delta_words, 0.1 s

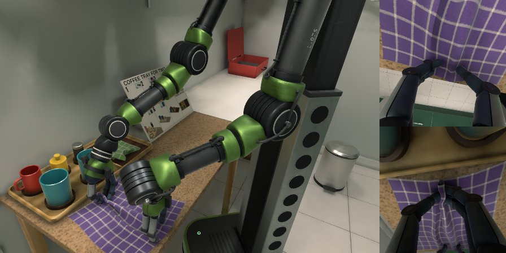R -247 574 562, 0 100 0, 52 0 85, 1, tips 0 -10 146, 12 8 147, -12 7 147. L -66 574 452, -1 100 -1, 34 1 94, 34, tips 0 35 145, 12 -9 147, -12 -25 147. Base. Camera 592, 2 47 88, 100 -5 0

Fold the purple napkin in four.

R down 1 away 1 tipaway 0 close 1t500505499i500494500m500494500 L right 1 down 2 away 1 tipaway 0 close 3t500500500i500504499m500501500
